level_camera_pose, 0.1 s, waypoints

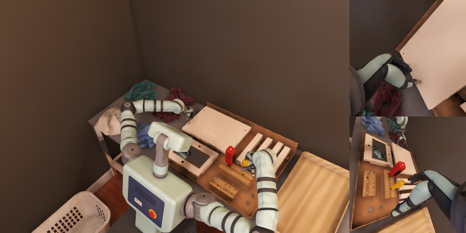R 249 1070 754, 0 100 -1, -7 1 100, 81, tips 13 -10 103, 18 89 104, 3 90 105. L -17 1262 1289, 0 100 0, -65 0 -76, 22, tips 13 -22 104, 17 -57 105, 3 -57 105. Base. Camera 1373, -6 69 72, 100 9 0
R562768438500600499493501600081t500500500i500500500m500500500 L496815572500600500435500424022t500500500i500500500m500500500 B500500500

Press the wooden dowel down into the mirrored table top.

R562768438500600500493500600081 L497816574499600500435500424022 B500501500
